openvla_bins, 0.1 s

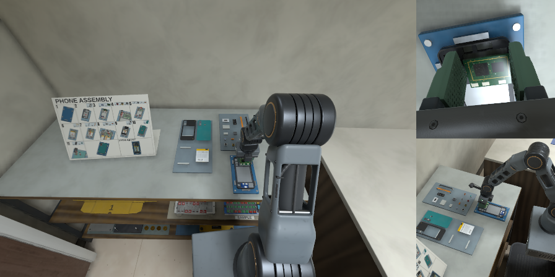R 174 90 808, 5 54 84, 100 -3 -4, 47. Base. Head -6 47. Camera 691, 0 -68 -73

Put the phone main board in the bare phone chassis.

128 129 129 128 128 128 120 128 128 128 128 128
